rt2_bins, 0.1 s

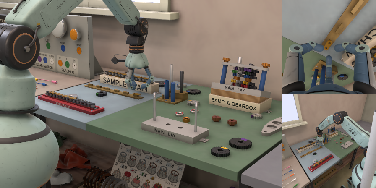R 583 80 40, 1 0 -100, 100 7 1, 31, tips 0 -24 133, 20 12 133, -20 11 132. Base. Camera -635 -969 480, 73 62 -28, 64 -77 -1

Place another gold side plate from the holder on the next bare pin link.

0 128 129 122 128 128 130 198 128 128 128 128 128 128 128 128 128 128 128 128
